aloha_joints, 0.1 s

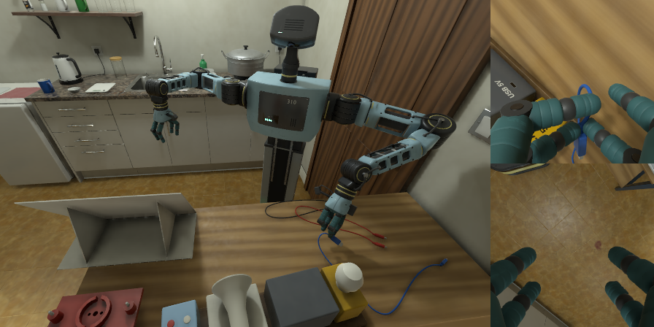R joints 95 126 -86 127 92 -98 14, 236 -500 172, 0 -1 -100, 98 -22 0, 64, tips 19 -40 131, 19 40 131, -19 40 131, -19 -39 131. L joints 93 84 -112 134 55 -50 36, 444 253 88, 51 -18 -84, -75 38 -54, 11, tips 19 40 131, 19 13 111, -19 1 124, -19 17 131. Torso joints 731. Base. Camera 942 157 697, -74 -28 -61, -36 93 2
[1.627, 1.461, -1.954, 2.335, 0.957, -0.873, 0.633, 0.09, 0.019, 0.040, 0.131, 0.019, 0.013, 0.111, -0.019, 0.001, 0.124, -0.019, 0.017, 0.131, 1.650, 2.196, -1.502, 2.212, 1.605, -1.703, 0.238, 0.57, 0.019, -0.040, 0.131, 0.019, 0.040, 0.131, -0.019, 0.040, 0.131, -0.019, -0.039, 0.131, 0.731, 0.000, 0.000, 0.000]

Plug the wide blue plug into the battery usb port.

[1.602, 1.401, -1.998, 2.313, 0.875, -0.652, 0.564, 0.09, 0.019, 0.040, 0.131, 0.019, 0.014, 0.111, -0.019, 0.009, 0.120, -0.019, 0.000, 0.124, 1.650, 2.196, -1.503, 2.212, 1.605, -1.702, 0.238, 0.57, 0.019, -0.040, 0.131, 0.019, 0.040, 0.132, -0.019, 0.041, 0.131, -0.019, -0.040, 0.131, 0.731, 0.000, 0.000, -0.001]
